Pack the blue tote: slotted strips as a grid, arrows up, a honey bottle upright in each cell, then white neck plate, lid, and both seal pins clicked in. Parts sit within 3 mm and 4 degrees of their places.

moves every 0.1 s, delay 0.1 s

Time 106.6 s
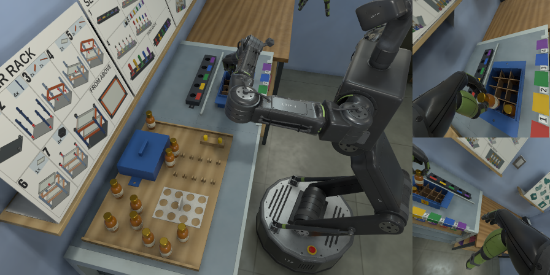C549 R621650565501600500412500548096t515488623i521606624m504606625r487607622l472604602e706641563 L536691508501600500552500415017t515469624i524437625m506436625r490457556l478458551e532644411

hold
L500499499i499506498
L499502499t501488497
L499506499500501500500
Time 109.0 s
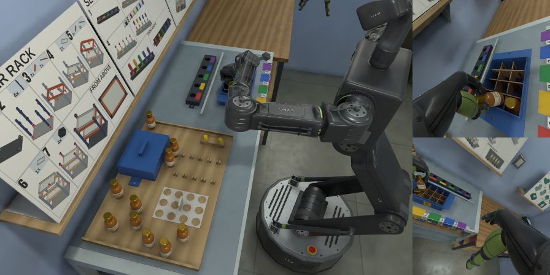C549 R621650565501600500412500548096t515488623i521606624m504606625r487607622l472604602e706641564 L534705509499600503552503415020t515473625i524437625m506438624r490459562l479461556e531653410

Lr500500501
L503497499
L505494500499500500500
L506492502499500499500i499504499m500503499
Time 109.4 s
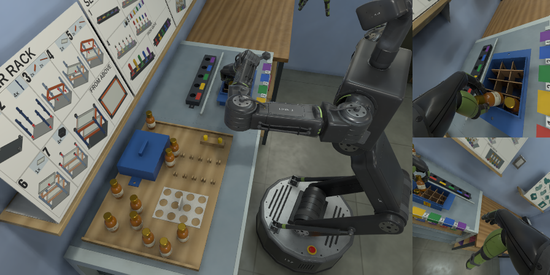C549 R621650565501600500412500548096t515488623i521606624m504606625r487607622l472604602e706641564 L534704509499600503552503414020t516472625i524436625m506438624r490459563l479461556e531653410

L506491502499500499500t502491498m500504498
L506490502t501491498i499505499m500506498
L506489501499500500500t501490498m500507497r499500499
L506489501498500499500t500490497m500508496
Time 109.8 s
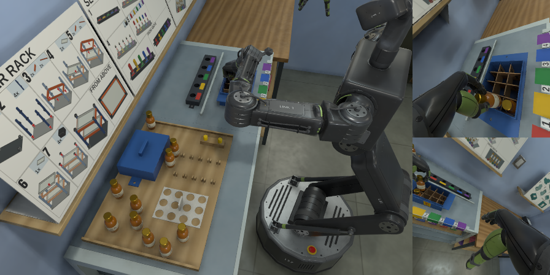C549 R621650565501600500412500548096t515488623i521606624m504606625r487607622l472604602e706641563 L537701510500600501552501414017t517471625i523440624m506438624r490459563l479460556e532651413

L505491501t500488497i499504499m499510496
Lt500487497m499511495r500500499l500499499
Li499505499
L500499499t499485496i500505498m500512494r500499498
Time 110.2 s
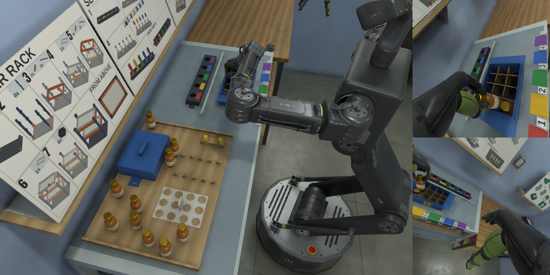C549 R621650565501600500412500548096t515488623i521606624m504606625r487607622l472604602e706641563 L538698511501600499552499415016t518471625i523440625m505439624r490459561l478460555e532649415

Lt499484495i500506498l501500499
Lt499483495m500513493
Lt499482495i499506498m500514493r500500498l501500498
Lt499481494m499515492
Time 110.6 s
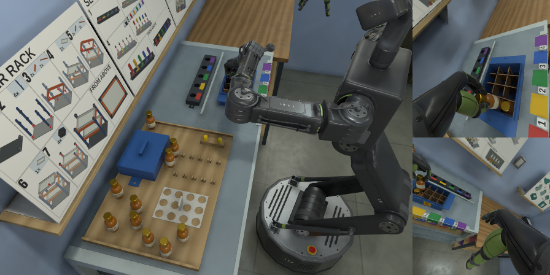C549 R621650565501600500412500548096t515488623i521606624m504606625r487607622l472604602e706641563 L538699511501600499552499415015t518471625i524441624m506439624r490458560l479460555e532649415

Lt499480494r500499498l500499498
Lt499479493i499506498m499516491r500499498
L500498499500500501500t498480494m501514492r500499498l500499498
L501498500499500505500t498481494i499505498r500499498
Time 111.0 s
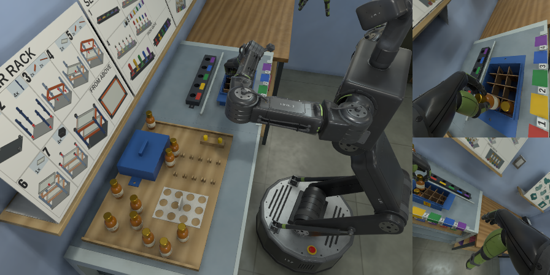C549 R621650565501600500412500548096t515488623i521606624m504606625r487607622l472604602e706641563 L538698511500600499552499415014t518471625i523442624m506440623r490458557l478459552e532649415

L502499501497500508500m500511494
L502500502496500510500t498482495i499503499
L502500502497500510500m498511495
L501502500498500506500t498483495m499513493
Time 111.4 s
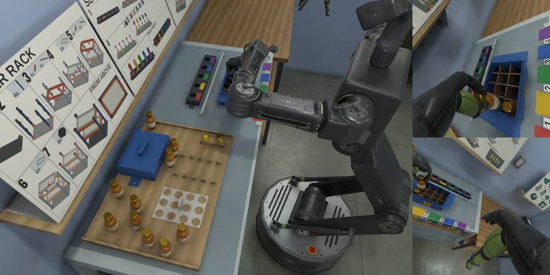C549 R621650565501600500412500548096t515488623i521606624m504606625r487607622l472604602e706641563 L538699512487599494552502415015t517471625i523442624m506439623r490457556l478458551e533646420

L500503499499500503500e501496503
hold
Li500503499m499512494
hold
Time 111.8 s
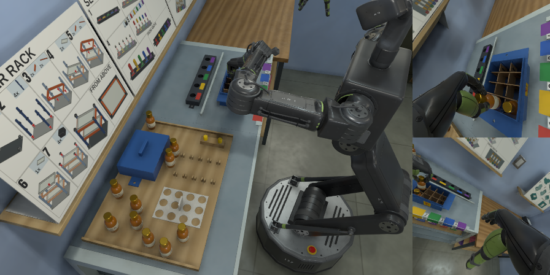C549 R621650565501600500412500548096t515488623i521606624m504606625r487607622l472604602e706641564 L538700512485599494552503414015t517471625i523442624m507439624r490457556l478458551e534645421

hold
Lt498484495i499502499
hold
hold
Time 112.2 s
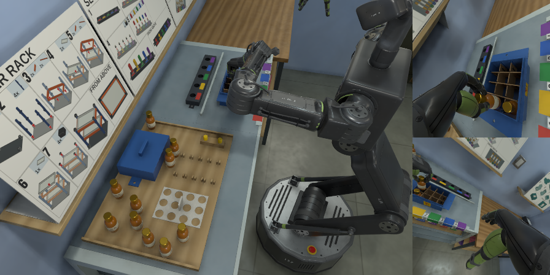C549 R621650565501600500412500548096t515488623i521606624m504606625r487607622l472604602e706641564 L538700512485599494552503414015t517471625i523442624m506439624r490457556l478458551e534645421

L500499498t498483495m499513493
Lt498481494i500504499m499515492
hold
hold
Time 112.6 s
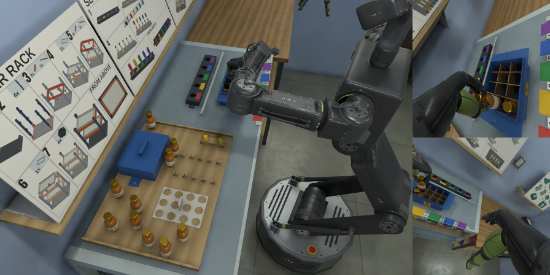C549 R621650565501600500412500548096t515488623i521606624m504606625r487607622l472604602e706641564 L538700512485599494552502414015t517471625i523441624m506439624r490457556l478458551e534646420

hold
Li499503499
hold
hold
Lt497482494m500514492
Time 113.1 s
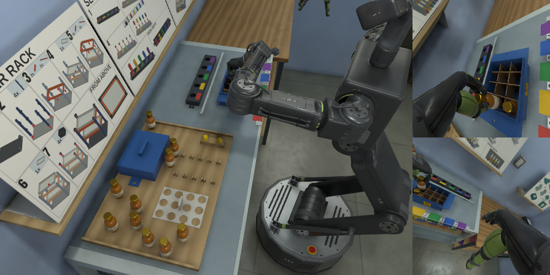C549 R621650565501600500412500548096t515488623i521606624m504606625r487607622l472604602e706641564 L538700512485599494552503414015t517471625i524441624m506439624r490457556l478458551e534646420

hold
L501502498
L501506498
L500510498
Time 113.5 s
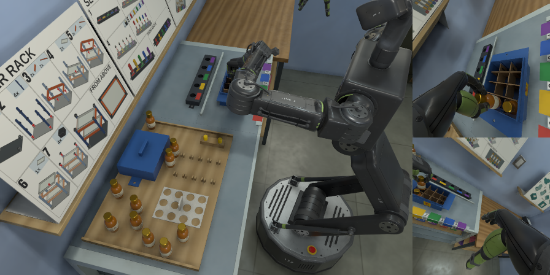C549 R621650565501600500412500548096t515488623i521606624m504606625r487607622l472604602e706641564 L538701512485599494552503414015t517471625i524441624m507439623r490457556l478458551e534646420

L500512499t498480494
L500516499
L501519498
L501521498
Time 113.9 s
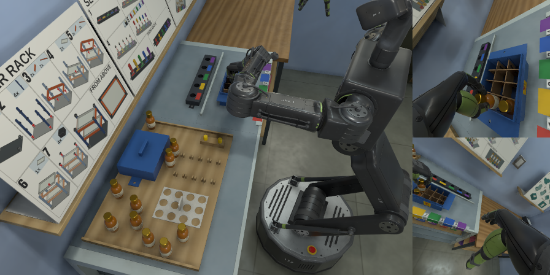C549 R621650565501600500412500548096t515488623i521606624m504606625r487607622l472604602e706641564 L538708512485599493552502414015t517471625i524441624m507439623r490457556l478458551e533651421

L501519499
L501515499
L501509498t499480494i500502500
hold
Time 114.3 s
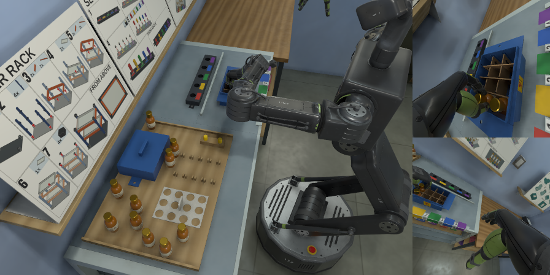C549 R621650565501600500412500548096t515488623i521606624m504606625r487607622l472604602e706641564 L538715512485599493552502414015t517471625i524441624m507439623r490457556l478458551e533655421

L500500498
Lt499482494m498513494
hold
Lt499488496i499502499m499508496
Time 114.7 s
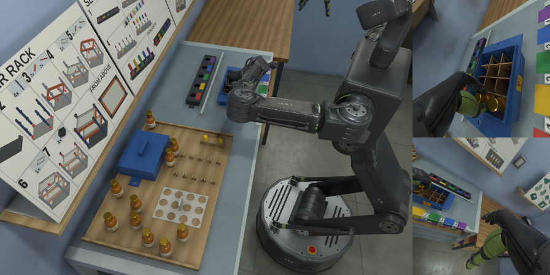C549 R621650565501600500412500548096t515488623i521606624m504606625r487607622l472604602e706641564 L538716512485599494552502414015t517470625i524441625m507438624r490457556l478458551e533655421

Lt500497500i500501500m500503499
Lt500502500i500499500m501499500
Lt500504500i500497500m501497500
Lt499506500i500493500m501495500
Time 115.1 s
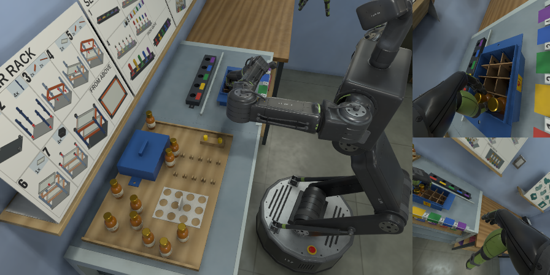C549 R621650565501600500412500548096t515488623i521606624m504606625r487607622l472604602e706641564 L538716512485599493552502414017t517470625i524440625m507436624r490457556l478458551e533655421

Lt498507500i500491500m500494500r500500503l500500503
Li500491501m499495501r500501504l500501503
Lt497508500i500490501m499499501r500504505l501502506
L501497498t497507501i500495501m499501501r500502505
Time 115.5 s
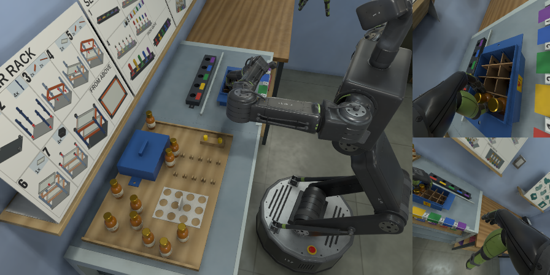C549 R621650565501600500412500548096t515488623i521606624m504606625r487607622l472604602e706641564 L538716512485599494552503414027t517473624i524431625m507430625r490458559l478459554e533655421

L501486498t497506500i500501500r500500504l500500503e500490500
L499474498501499500500t497509500i500499500m500496500r500499503l500500502e500483499
L496465497502496500500r500500502l500500502e500480497
L491462495502493500500t501501500r500500502l501501502
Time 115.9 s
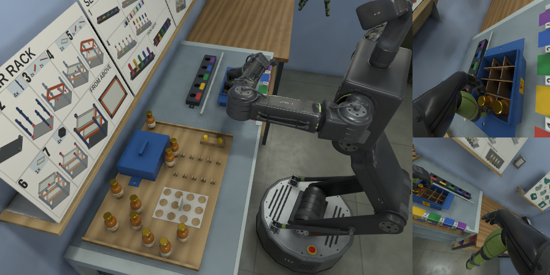C549 R621650565501600500412500548096t515488623i521606624m504606625r487607622l472604602e706641564 L538709512485599494553503415036t514481624i524429625m506429625r490459564l478460558e533650420

L477466489503490500500t501498500r500501501
L463475483503488501500t502497500r500500501
L455486478503488501500t501498500
L452494477503489500500e497499477
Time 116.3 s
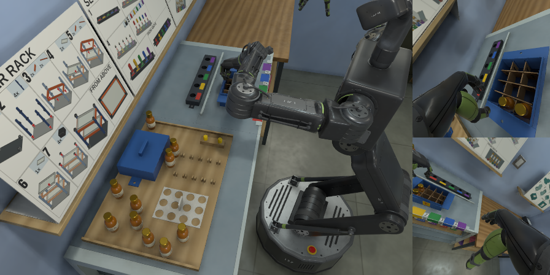C549 R621650565501600500412500548096t515488623i521606624m504606625r487607622l472604602e706641564 L529697508485599496563507423038t514480624i524428625m507427625r490460566l479461560e533646415

L452499477504490500500e497503476
L451500478504490501500e498503479
L452500478503490501500
L452500477503490501500
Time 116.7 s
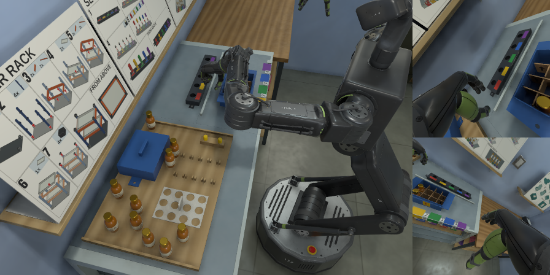C549 R621650565501600500412500548096t515488623i521606624m504606625r487607622l472604602e706641564 L508696498485599499575511434037t515479624i524428625m507427625r490460566l479461560e531646405

L452500477503490501500
L452501477503489501500
L452500477503489501500
L452500477503490501500e500502496
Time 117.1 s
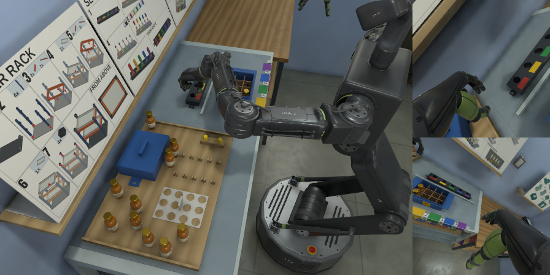C549 R621650565501600500412500548096t515488623i521606624m504606625r487607622l472604602e706641564 L484697487484599501585514449037t515479624i524428625m507427625r490459566l479461560e531650399

L453500478503490501500
L452500478504490501500
L452502478503491501500
L454503478503492501500
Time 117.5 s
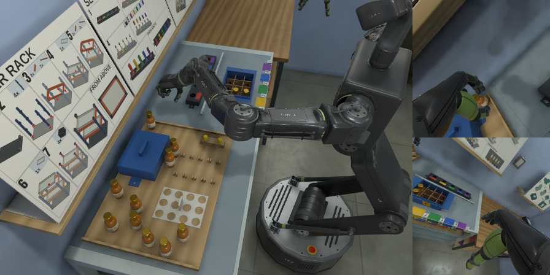C549 R621650565501600500412500548096t515488623i521606624m504606625r487607622l472604602e706642564 L463697478484599503591516463037t515479624i524428625m507427625r490459566l479461560e531652400

L461506481503491501500
L470511485503490501500
L485513492502493501500
L496513498501497501500
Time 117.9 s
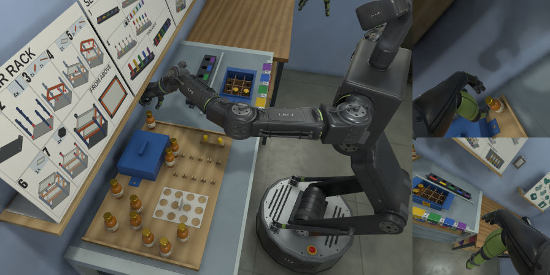C549 R621650565501600500412500548096t515488623i521606624m504606625r487607622l472604602e706642564 L449700471483598504595518474037t515479624i524428625m507427625r490459566l479461560e531654404

L500508499
L501504499
hold
hold
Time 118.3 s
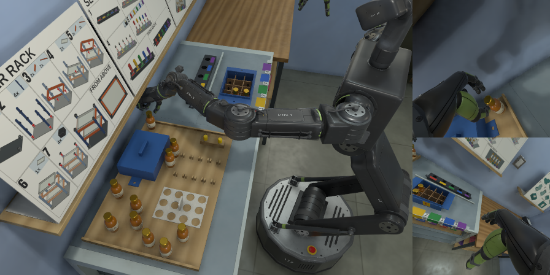C549 R621650565501600500412500548096t515488623i521606624m504606625r487607622l472604602e706642564 L448704471482598505595519477037t515479624i524428625m507427625r490459566l479461560e531657405

L501500499e500497501
L500506500
L500513501
L501518500
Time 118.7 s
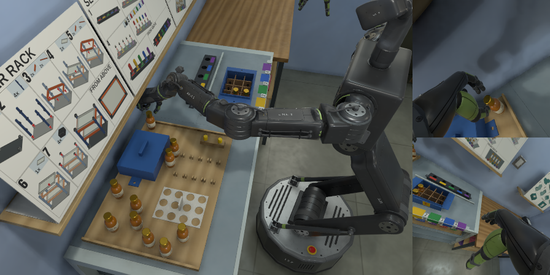C549 R621650565501600500412500548096t515488623i521606624m504606625r487607622l472604602e706642564 L447706471482598505595519477037t515479624i524428625m507427625r490459566l479461560e531658406

L500515500500500501500
L500509499
hold
hold
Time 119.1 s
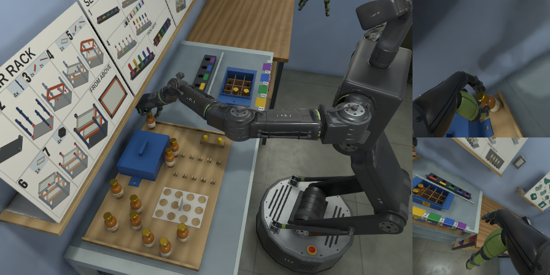C549 R621650565501600500412500548096t515488623i521606624m504606625r487607622l472604602e706642564 L447712472481598504595519477037t515479624i524428625m507427625r490459566l479461560e531660407

Lt500495500i500505500m500506500
Lt500490500m500510500
Li500505500m500505500
Lt500497500i500505500m500505500
Lt500498500i500505500m500501500
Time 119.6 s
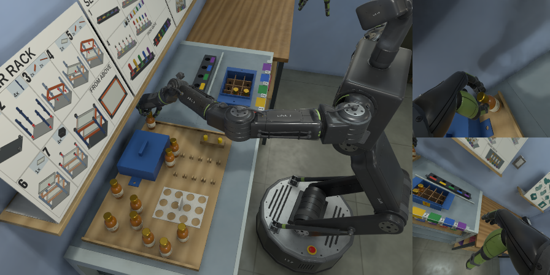C549 R621650565501600500412500548096t515488623i521606624m504606625r487607622l472604602e706642564 L447712472481598504595519477023t515472624i524432625m507434625r490459566l479461560e531660407

Lt500495499i500502500m500504499
Lt501485496i499505498m499507497r500500497l500500498
Lt502479493i499508497m499510496l500500497
Lt502482494r500500497
